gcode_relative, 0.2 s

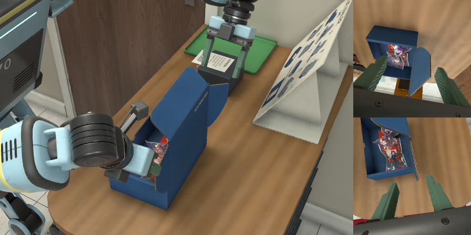R 628 -200 236, 7 56 -83, 100 1 9, 46. L 632 197 215, -6 -47 -88, 99 -10 -1, 80. Base. Camera 955 -709 923, -33 66 -68, 90 44 0

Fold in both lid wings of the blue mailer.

T1 G91 G1 X4.2 Y11.9 Z-23.3 A-3.7 B4.1 C-0.8 S46.4
T2 G91 G1 X5.4 Y-18.2 Z-10.3 A0.5 B-0.2 C0.5 S80.2
